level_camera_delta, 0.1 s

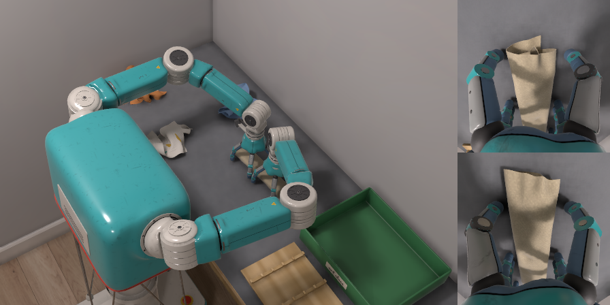R 173 1470 1136, -3 100 -1, -99 -3 14, 118, tips 0 -66 123, 66 0 123, 0 66 123, -66 0 123. L 105 1469 1229, -2 100 -2, 15 2 99, 117, tips 0 66 123, 65 0 123, 0 -65 123, -65 0 124. Base. Camera 1484, 1 76 65, 100 -2 0

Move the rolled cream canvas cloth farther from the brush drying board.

R500504500500500501499t500500500i500500500m500500500r500500500 L500505500500500500501t500500500i500500500m500500500r500500500 B500500500
